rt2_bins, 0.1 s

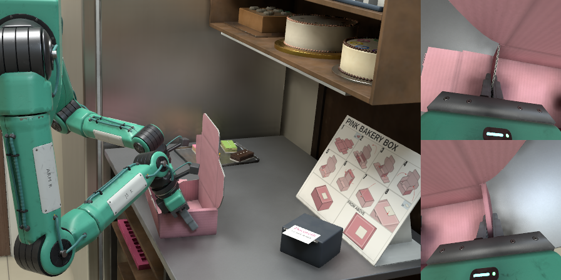R 475 -51 38, 55 1 -84, 2 -100 1, 9. L 478 159 21, 48 1 -88, 2 -100 0, 2. Base. Camera 175 -1440 794, 22 91 -34, 97 -22 5

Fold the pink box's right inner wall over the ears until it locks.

0 128 128 123 128 128 128 235 128 128 128 128 128 128 215 128 128 128
